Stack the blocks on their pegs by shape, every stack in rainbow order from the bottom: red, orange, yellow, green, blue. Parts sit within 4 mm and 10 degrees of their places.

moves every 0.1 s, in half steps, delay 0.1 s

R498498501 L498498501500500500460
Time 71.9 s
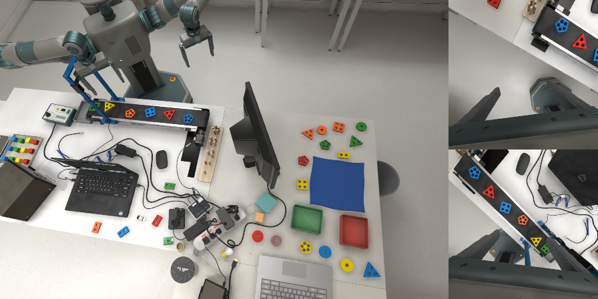C565 R343741447500600500411500454128e259689454 L448757495500600500411500454128e469703576

L494500496500498500460
L485504487500494500477
L475508477500484500500
L467512469500472500500
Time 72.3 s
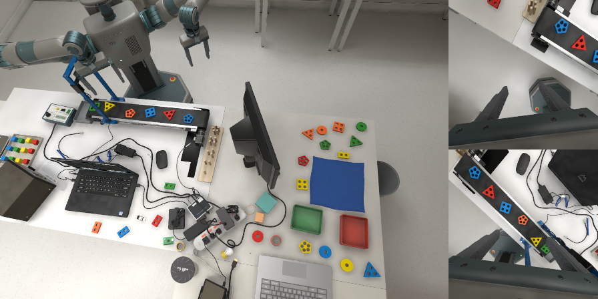C565 R343741447500600500411500454128e260689454 L447758494500600500412500452084e468703575

L463514465500460500500
L462514463500456500500e476478460
L461514461498454501500e474476460
L464514462497452499500
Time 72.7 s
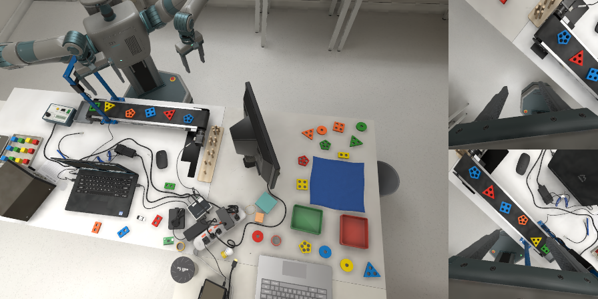C565 R343741447500600500411500454128e260689454 L441760487499600501426500433084e465701569

L465514464497452499500
L465514466500452500500
L465512466500454500500
L465512466500454500500e470482461
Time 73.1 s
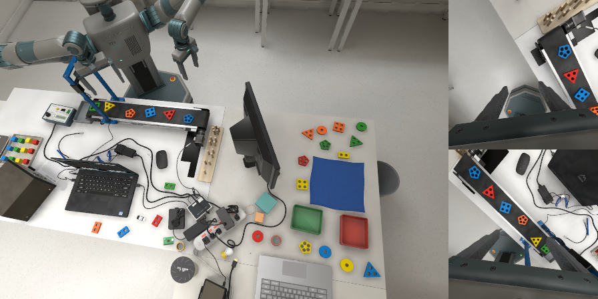C565 R343741447500600500411500454128e260689454 L435763480500600501449500414084e461697563

L466512467498454501500e469480464
L467512469498452501500
L469512468498452501500
L469512468499452498500
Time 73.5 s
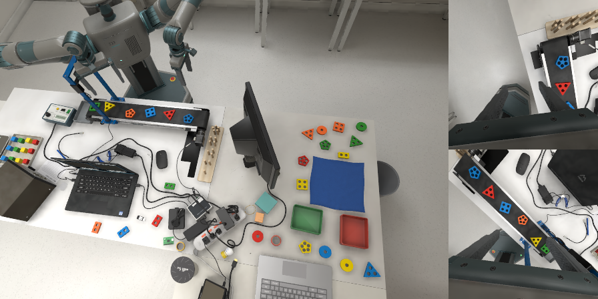C565 R343741447500600500411500454128e260689454 L429766474500600500475500403084e456693556

L469512468500454500500e483506457
L467512469498454501500e486508458
L469514468498454501500
L469512468498452501500
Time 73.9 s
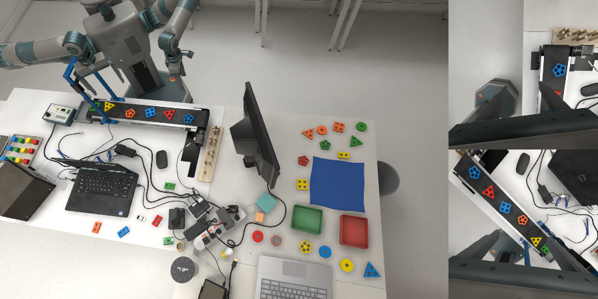C565 R343741447500600500411500454128e260689454 L424768468500600500504500400084e452692550

L469512468500452500500
L467512469500452500500e478504460
L469512468499454498500e482510458
L469512468497454499500
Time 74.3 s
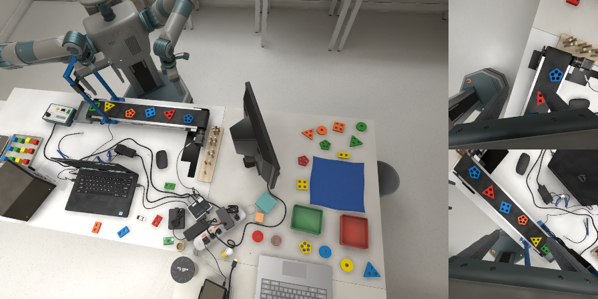C565 R343741447500600500411500454128e260689454 L418771463500600501533501406084e447691543

L469512468498454501500
L467512469498452501500
L466514467500452500500
L466514467500452500500e472508456
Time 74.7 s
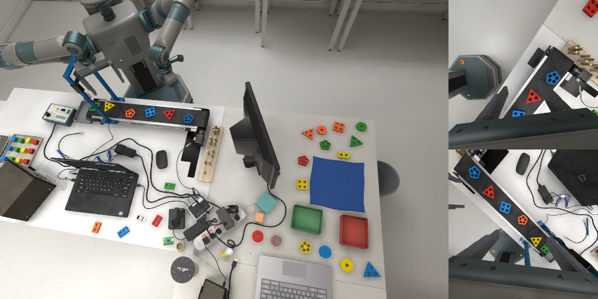C565 R343741447500600500411500454128e260689454 L413773457500600500559500419084e443692537

L467514465500454500500e476516456
L467514465498454501500
L465516464498454501500
L465516464497454499500
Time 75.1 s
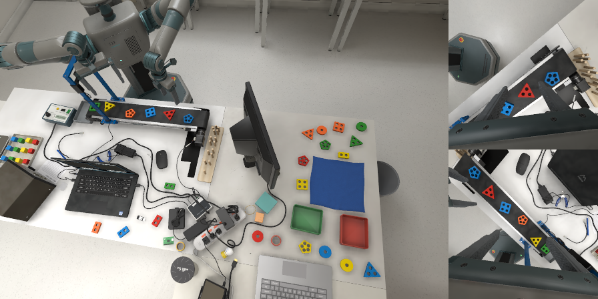C565 R343741447500600500411500454128e260689454 L407776450500600500579500439084e438693529

L466518467499458498500
L470520470500462500500e479520461
L474524475498470501500e489528463
L478526477498478501500e493528468
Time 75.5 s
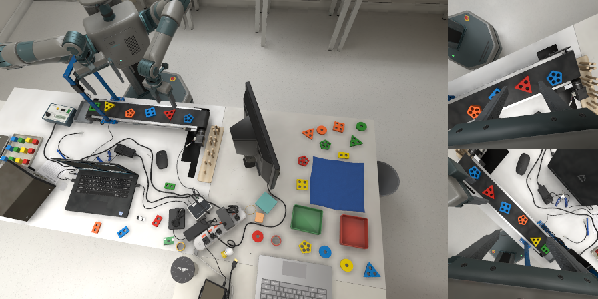C565 R342741447500600500411500454128e260689454 L401780444500600501592500461084e431694523

L484528486
L489526492500494500500
L495520498
hold
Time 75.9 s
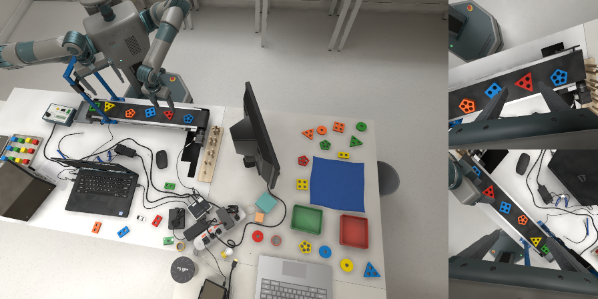C565 R343741447500600500411500454128e260689454 L399785441500600501595500468084e430697518

hold
L501498502
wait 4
L500498504
L500496504
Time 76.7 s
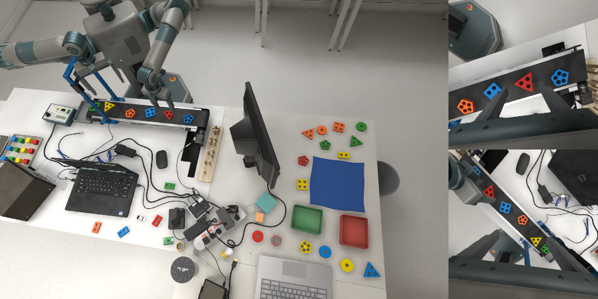C565 R343741447500600500411500454128e260689454 L399786441500600500595500468084e430698518

hold
hold
hold
L501514502498504501500
L500530504498506501500
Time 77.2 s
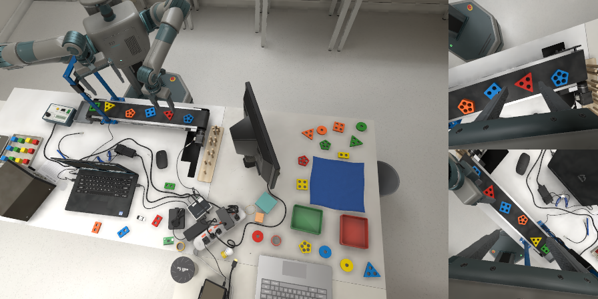C565 R343741447500600500411500454128e260689454 L399785441500600500595500468084e430698518

L500546504500506500500
L500550504500504500500
L501542502
L502528504
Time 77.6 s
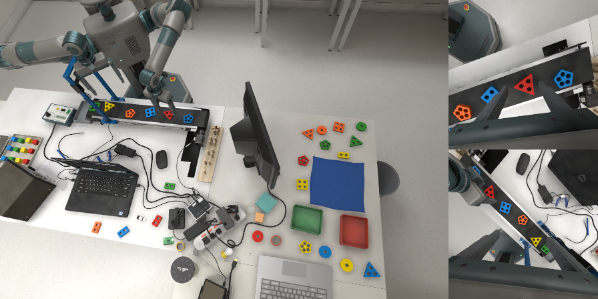C565 R343741447500600500411500454128e260689454 L399792441500600500594500465084e432701517

L502514504
hold
hold
L499498503500500500460
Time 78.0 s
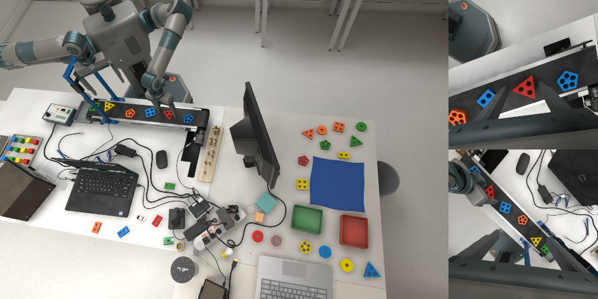C565 R343741447500600500411500454128e260689454 L399796442500600500594500465084e433702516

L499498503500500500460
L499498503500500500460
L500498500500500500490
L500498500500500500490
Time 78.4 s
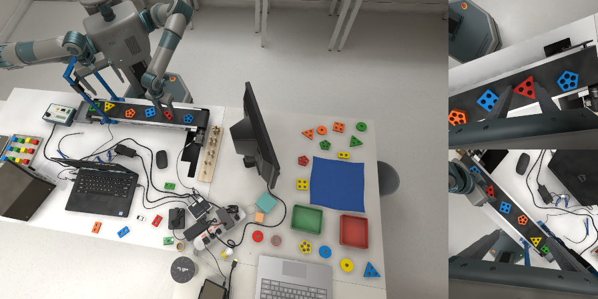C565 R343741447500600500411500454128e260689454 L399796442500600500594500465057e433702516

L501498502500500500490
hold
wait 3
R508482503500500500460 L499484503
R520464499500500500460 L503470501
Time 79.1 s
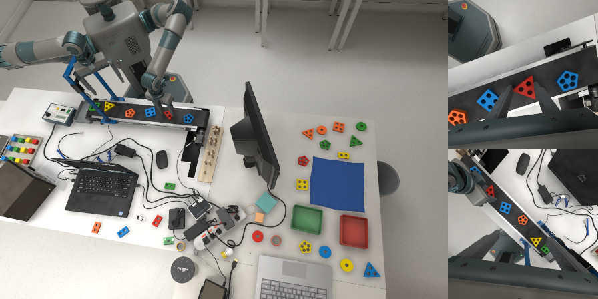C565 R343741447500600500411500454128e260689454 L399796442500600500594500465057e433702516

R534436497500500500460 L513454500500498500500e496484511
R544420494 L530448501500496500500
R545416496498500501460 L549448500500492500500
R540426496498500501488e562476523 L564454498500492500500
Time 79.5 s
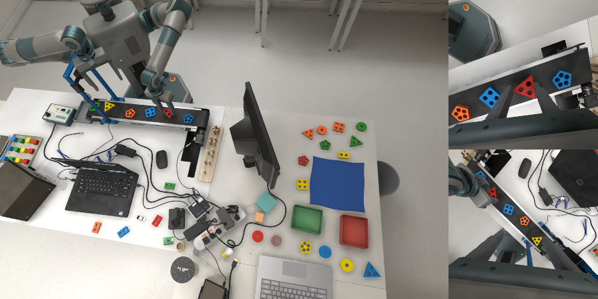C565 R347732446500600501411500454091e266686456 L401790441500600500594500466057e432700518

R530446498 L564464498500492500500
R520464499 L553472499
R509480500 L538480499499496498500
L523486502
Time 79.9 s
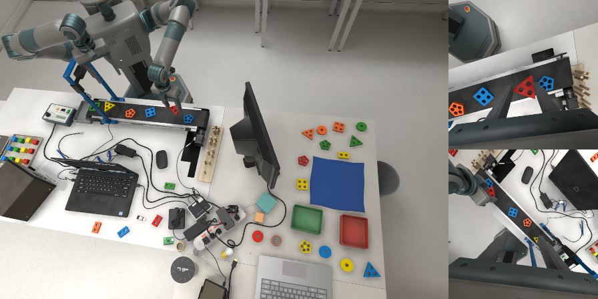C565 R353721446500600500411500454079e275682460 L412783441499600500595501470057e436699521

L512490503
L505494502
hold
hold
